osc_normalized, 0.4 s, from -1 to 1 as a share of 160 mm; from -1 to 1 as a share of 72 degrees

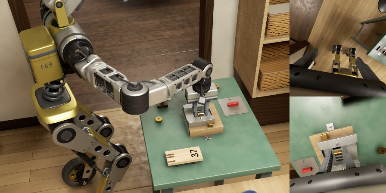R 401 -447 887, 0 0 -100, -95 30 0, 30. L 360 183 1136, 0 0 -100, 0 -100 0, 110. Camera -181 -1343 1873, 29 71 -64, 90 -43 -7

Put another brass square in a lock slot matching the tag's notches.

[-0.056, 0.191, 0.233, 0.000, 0.000, 0.000, 0.38, 0.000, 0.000, 0.000, 0.000, 0.000, 0.000, -1.00]
